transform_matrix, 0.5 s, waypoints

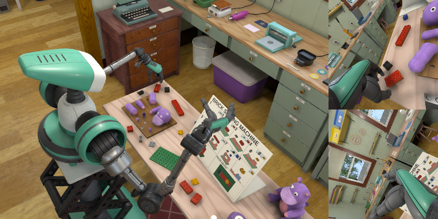R 454 -365 464, 59 79 13, 79 -55 -27, 96, tips 15 -12 123, 21 106 124, 4 106 125, -13 107 122, -28 104 102. L 627 324 53, 0 0 -100, -66 75 0, 27, tips 15 -17 125, 15 -76 125, 6 -44 74, -10 -40 66, -22 -39 60. Base. Camera -203 -948 1254, 41 59 -69, 81 -58 -1
right matrix: 0.141 0.793 0.593 0.454 -0.263 -0.548 0.794 -0.365 0.954 -0.268 0.132 0.464; gripper: 0.096; thumb: 0.015 -0.012 0.123; index: 0.021 0.106 0.124; middle: 0.004 0.106 0.125; ring: -0.013 0.107 0.122; little: -0.028 0.104 0.102
left matrix: -0.752 -0.659 0.005 0.627 -0.659 0.752 0.001 0.324 -0.004 -0.002 -1.000 0.053; gripper: 0.027; thumb: 0.015 -0.017 0.125; index: 0.015 -0.076 0.125; middle: 0.006 -0.044 0.074; ring: -0.010 -0.040 0.066; little: -0.022 -0.039 0.060
base: 0.000 0.000 0.000

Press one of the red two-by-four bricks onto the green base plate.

right matrix: 0.143 0.791 0.595 0.454 -0.264 -0.549 0.793 -0.365 0.954 -0.271 0.130 0.464
left matrix: -0.745 -0.667 -0.004 0.629 -0.666 0.745 -0.010 0.323 0.010 -0.005 -1.000 0.052; gripper: 0.028; index: 0.015 -0.077 0.125; middle: 0.006 -0.044 0.075; little: -0.021 -0.038 0.059
